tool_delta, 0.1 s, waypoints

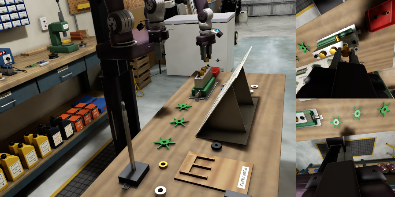R 18 307 1142, 0 100 0, -38 0 -92, 5. L 276 409 1400, 0 100 0, 86 0 51, 28. Base. Camera 1385, -4 40 91, 99 11 0

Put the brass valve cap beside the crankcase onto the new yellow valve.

R500500500500500500495 L500500515500500500472 B500501500
